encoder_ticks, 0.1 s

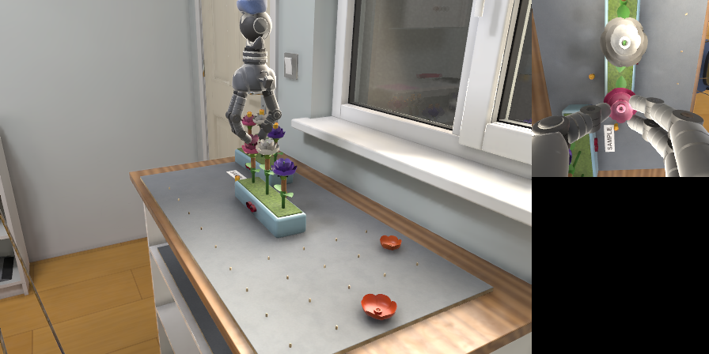R joints 104 19 -113 102 -69 11 -3, 729 0 198, -3 1 -100, -100 9 3, 24, tips 0 -25 176, 15 21 178, -15 22 178. Torso joints 796. Base. Camera 262 -943 469, 44 83 -35, 88 -47 0
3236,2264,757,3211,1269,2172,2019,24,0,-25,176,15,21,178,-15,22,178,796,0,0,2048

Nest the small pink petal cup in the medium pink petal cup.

3233,2264,757,3211,1270,2169,2019,9,0,-21,175,15,17,177,-15,21,177,796,0,0,2048
